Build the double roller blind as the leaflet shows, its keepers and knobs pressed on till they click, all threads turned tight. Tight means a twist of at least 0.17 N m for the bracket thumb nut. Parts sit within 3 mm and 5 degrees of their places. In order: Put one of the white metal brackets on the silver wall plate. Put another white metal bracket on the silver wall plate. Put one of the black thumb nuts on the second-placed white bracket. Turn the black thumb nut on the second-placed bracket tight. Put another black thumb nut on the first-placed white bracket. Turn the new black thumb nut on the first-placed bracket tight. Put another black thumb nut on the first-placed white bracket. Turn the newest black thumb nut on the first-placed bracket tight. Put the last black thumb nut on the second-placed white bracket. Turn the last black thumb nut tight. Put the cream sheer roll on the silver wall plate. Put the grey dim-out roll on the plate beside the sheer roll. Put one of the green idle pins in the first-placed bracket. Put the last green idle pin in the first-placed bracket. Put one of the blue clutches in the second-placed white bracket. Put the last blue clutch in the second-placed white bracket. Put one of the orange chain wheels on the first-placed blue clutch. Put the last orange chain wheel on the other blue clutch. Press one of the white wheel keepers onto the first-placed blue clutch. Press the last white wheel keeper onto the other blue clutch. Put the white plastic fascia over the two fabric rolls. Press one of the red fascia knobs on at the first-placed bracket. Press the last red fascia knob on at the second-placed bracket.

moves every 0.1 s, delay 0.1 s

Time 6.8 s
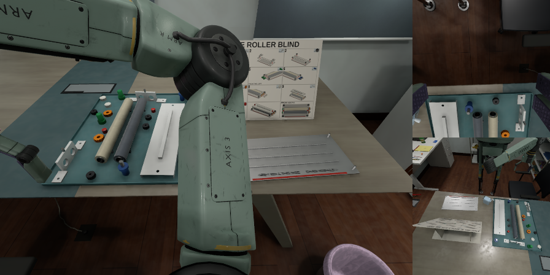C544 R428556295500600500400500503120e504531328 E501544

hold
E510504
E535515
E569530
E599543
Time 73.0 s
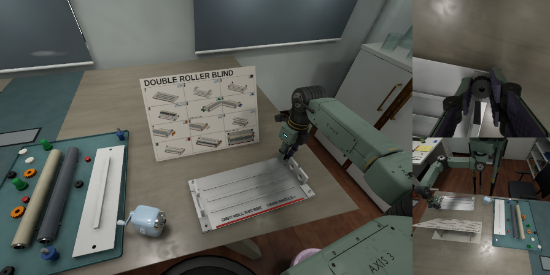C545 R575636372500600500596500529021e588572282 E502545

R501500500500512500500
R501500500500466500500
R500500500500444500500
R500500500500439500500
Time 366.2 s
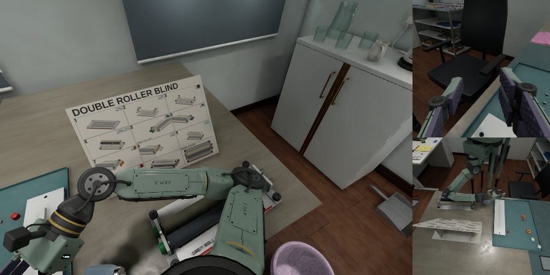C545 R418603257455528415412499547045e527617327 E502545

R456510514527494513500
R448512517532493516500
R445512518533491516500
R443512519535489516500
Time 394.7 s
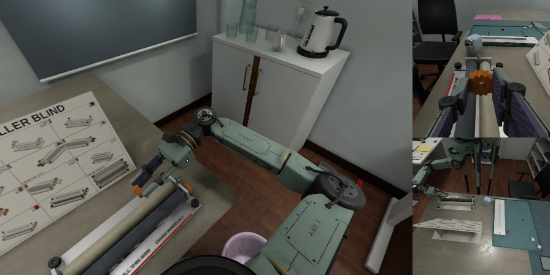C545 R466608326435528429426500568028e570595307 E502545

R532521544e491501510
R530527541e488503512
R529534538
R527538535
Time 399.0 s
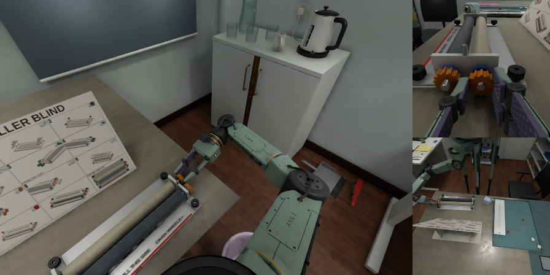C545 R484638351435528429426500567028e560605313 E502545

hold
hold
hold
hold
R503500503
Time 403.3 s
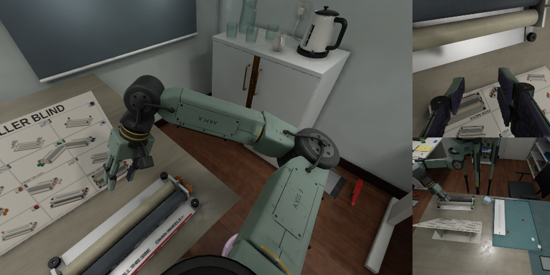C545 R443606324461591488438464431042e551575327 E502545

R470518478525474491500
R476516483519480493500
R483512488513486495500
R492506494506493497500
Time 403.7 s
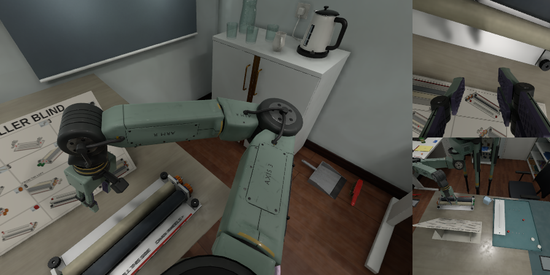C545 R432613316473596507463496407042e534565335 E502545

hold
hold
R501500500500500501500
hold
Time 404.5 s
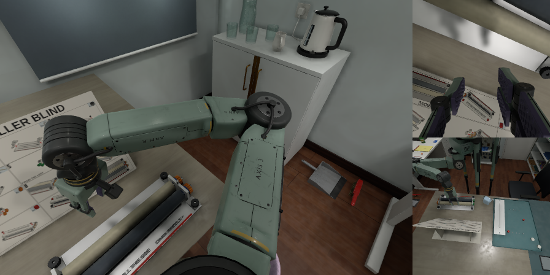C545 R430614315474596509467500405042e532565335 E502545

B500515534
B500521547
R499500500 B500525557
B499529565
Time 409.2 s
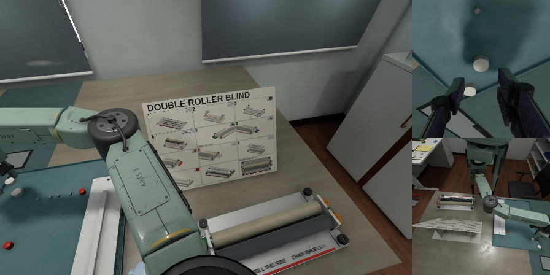C545 R350624336474596509467500406042e456570327 E502545

R496530501
R497523501
R499518500
R499515500
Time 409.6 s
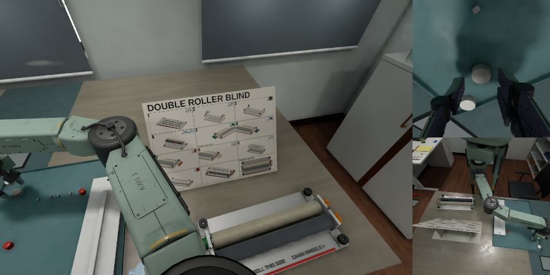C545 R349635336474596509467500406042e455575327 E502545

R500509500
R500503500
hold
R500500500500500499460
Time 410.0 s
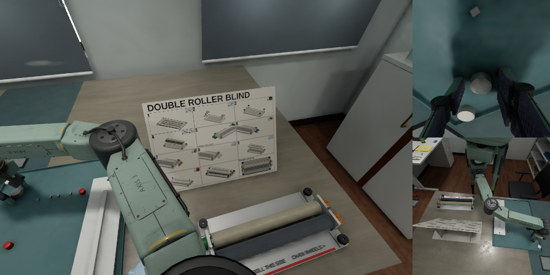C545 R348638336474596509467500406042e455577327 E502545

R500500500500500499460
R500500500500500500460
hold
hold
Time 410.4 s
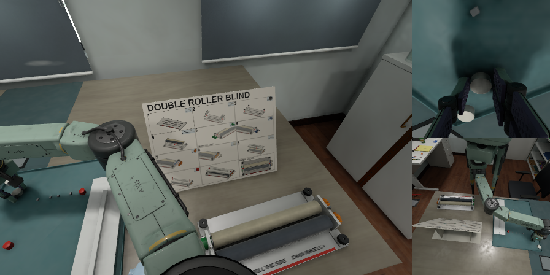C545 R349638336474596509467500406026e455577326 E502545

hold
hold
hold
R501488500
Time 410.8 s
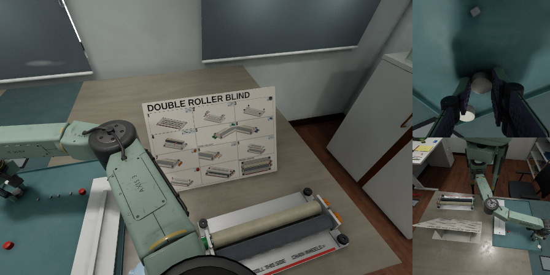C545 R349638336474596509467500406025e455577326 E502545

R505477499
R519476495
R535483491
R547487489
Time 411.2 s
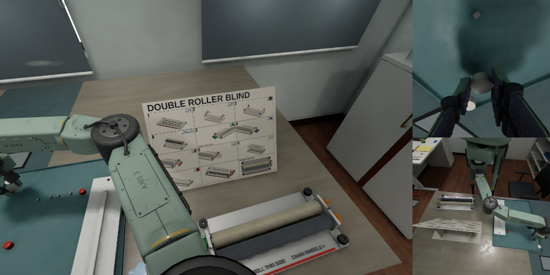C545 R354630335474596509467500406025e463571331 E502545

R553488486
R555488485e550495517
R555489486
R554490486
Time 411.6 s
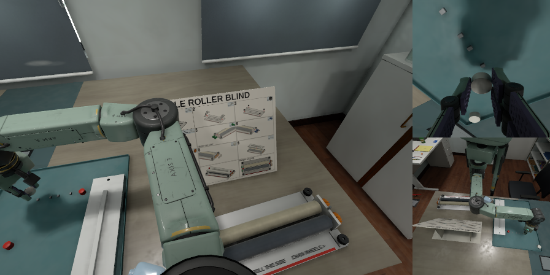C545 R376625329473596510467500406025e484569338 E502545

R555490486
R554489486
R554490486
R555489486
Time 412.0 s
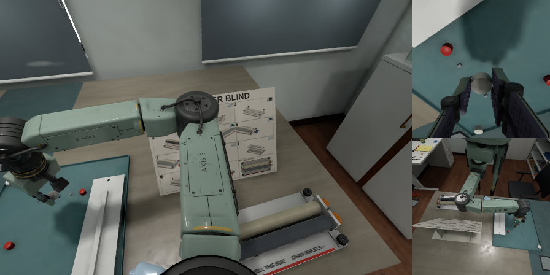C545 R399621323473596509467500406025e505566340 E502545

R554489486
R553489486e549498492
R550491487e547501490
R538493490
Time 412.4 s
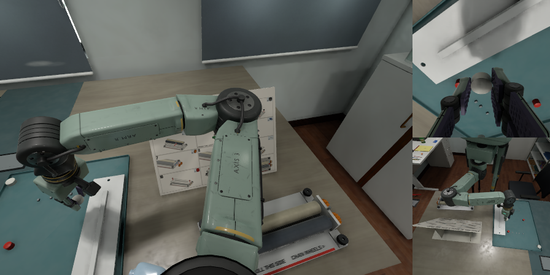C545 R421616317473596509467500406025e526564337 E502545

R526495493
R513498496500500499500
hold
hold
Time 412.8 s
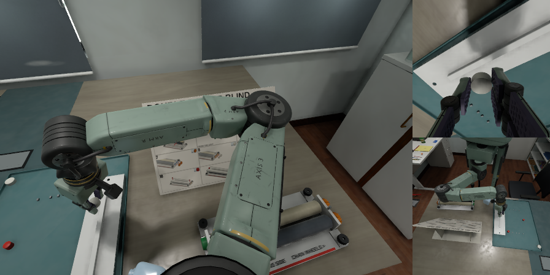C545 R431614314474596509467500406025e533564335 E502545

hold
B500498496
B500494487
B499489474
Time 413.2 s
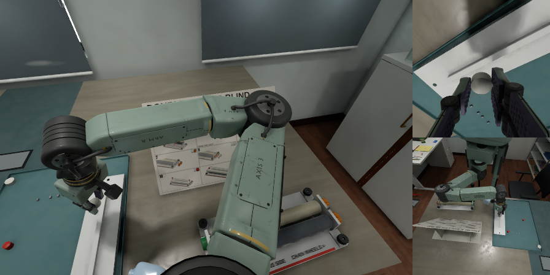C545 R431614315475596509467500406025e534564335 E502545

B499483460
B499478448
B498474438
B497472432
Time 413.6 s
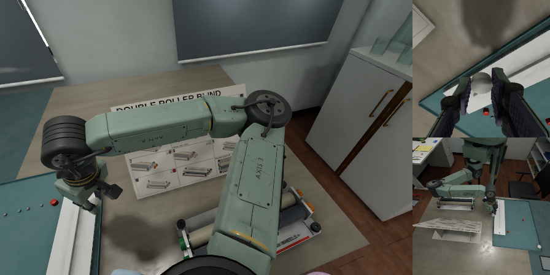C545 R431614315475596509467500406025e538564334 E502545

B497471429
B497469426
B498470429
B498472433
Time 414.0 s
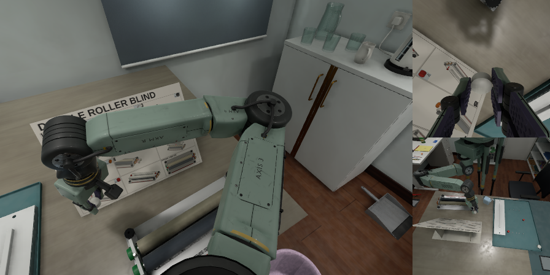C545 R431614315474596509467500406025e538564334 E502545

B498477442
B498481452
B499485464
R499500500 B500490477
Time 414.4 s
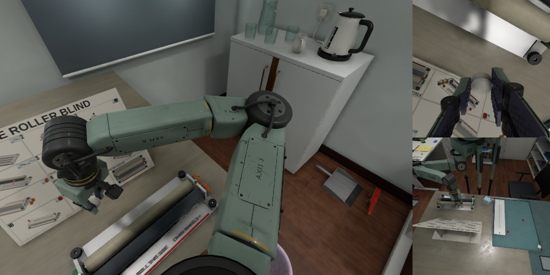C545 R431614315474596509467500406025e535564334 E502545

hold
hold
hold
hold
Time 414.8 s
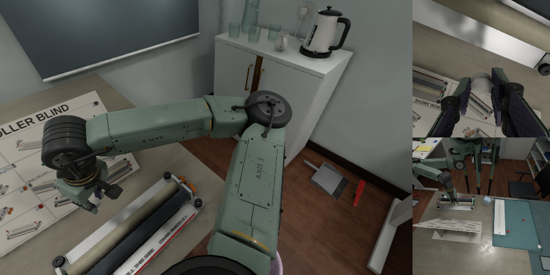C545 R431614315474596509467500406025e533564335 E502545

hold
R510490505494507503500
R521480510487514506500
R531472516480521509500
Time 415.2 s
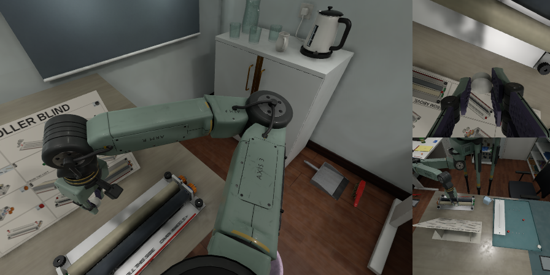C545 R433611316472596506460494408025e540566332 E502545

R536471519476525509500
R540477521472527508500
R540487520471527506500
R541495521469527504500
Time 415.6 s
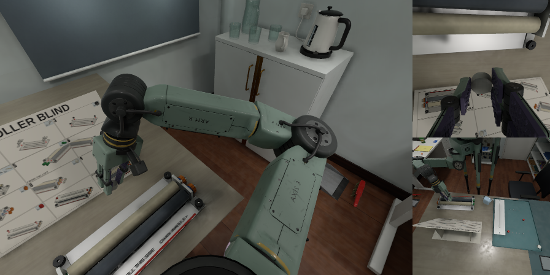C545 R449601324459590485435459436025e561577320 E502545

R542501522468525503500
R542507522467524501500
R541512521467522499500
R540517520466520496500
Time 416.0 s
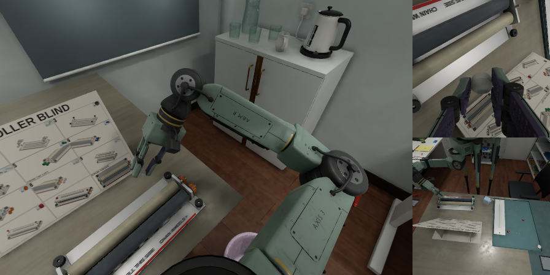C545 R466602333446575463422438488025e571588308 E502545

R540521521465519495500
R541527521465517493500e505509491
R540532520465514492500
R537537519467512491500
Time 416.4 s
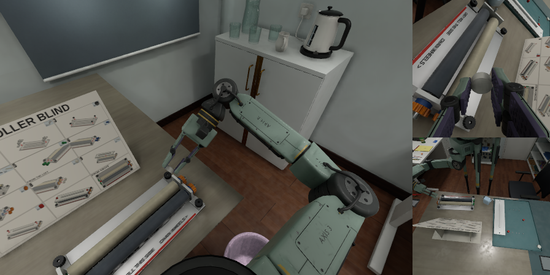C545 R484611341438555444422452539025e574594303 E502545

R535542518469510491500
R532546516471507491500
R527545514475505491500
R520536511481503492500e486506512
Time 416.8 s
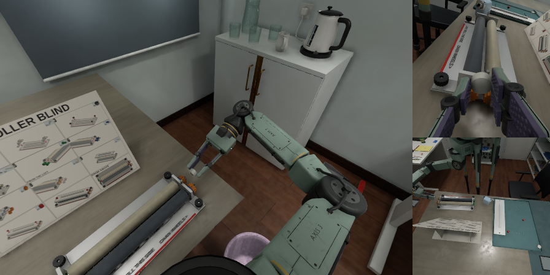C545 R498629349434534433425485565025e569601306 E502545

R512523507488502495500e490499512
R506512503495501497500e495497508
hold
hold
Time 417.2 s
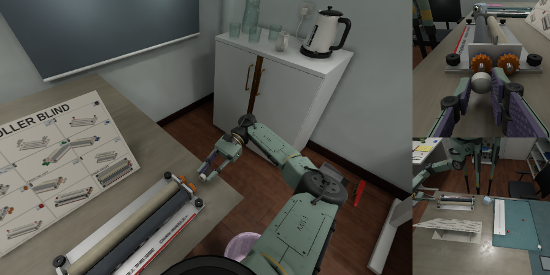C545 R503638351434527430427500568025e566601309 E502545

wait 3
R499500500
hold
R499500500
hold
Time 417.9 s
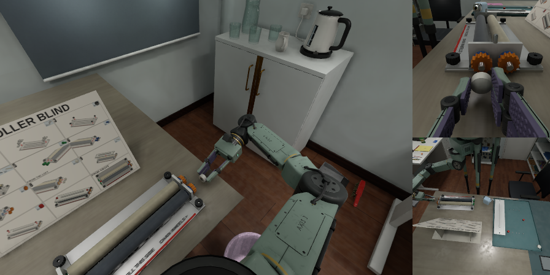C545 R503638351434528430427500568025e566601309 E502545

hold
R494500494
R489501489
R488501487
R491501489
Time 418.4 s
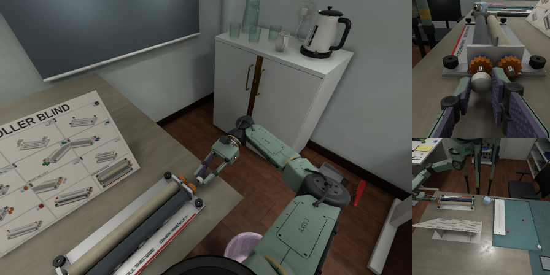C545 R499638348434528430427500568025e568602307 E502545

R495500494
hold
hold
hold
hold
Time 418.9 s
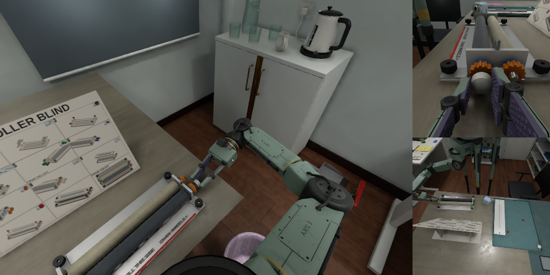C545 R498638346434528430427500568025e569602306 E502545

R499500500
R498500499
R498501498
R498501497
R497500497
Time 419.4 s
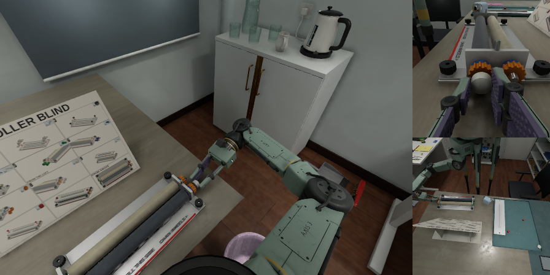C545 R497638345434528430427500568025e569603306 E502545

R497500497
R497500497
hold
hold
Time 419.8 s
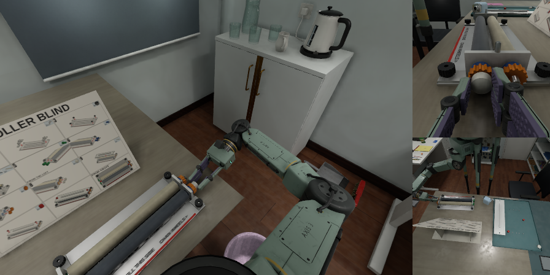C545 R496638344434528430427500568025e569603305 E502545

hold
R500500499500500500510
R500500499500500500507
R500500500
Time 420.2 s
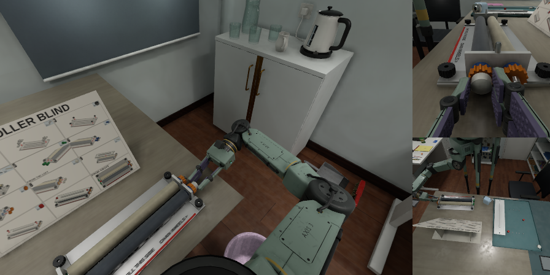C545 R496638344434527430427500568032e569603305 E502545

hold
hold
hold
R507496508
R514490515500500500525
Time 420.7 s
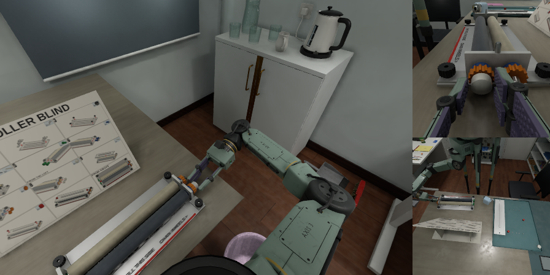C545 R497638345434527430427500568032e569603306 E502545

R514477515499501497500
R509469510498502493500e505473505
R502475503497506482500
R497487497495510472500
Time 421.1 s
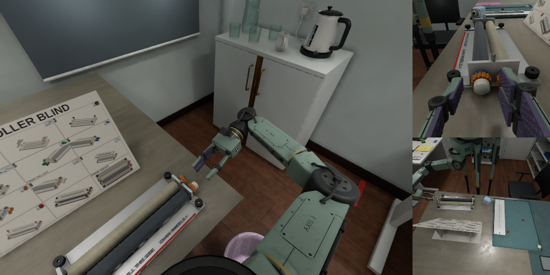C545 R501627350435534432431511571054e571592308 E502545

R495494494494514467500
R495496494494516467500
R494496493495518468500e507449493
R494497494496519469500
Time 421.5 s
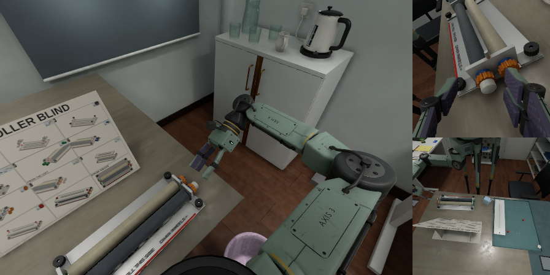C545 R498625347444558441462545581057e575573305 E502545

R494496494497521470500
R495496494498523471500
R495496494499524473500
R495496494500525473500e495462491
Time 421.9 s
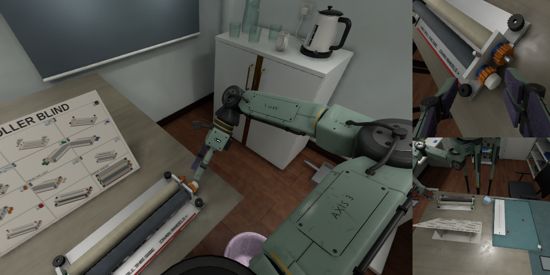C545 R496624344457578456512554584057e574551301 E502545

R494496494501526475500e499478491
R495496494502526477500e501487492
R496497495502522482500e500493495
R497497498502515488500e500497498
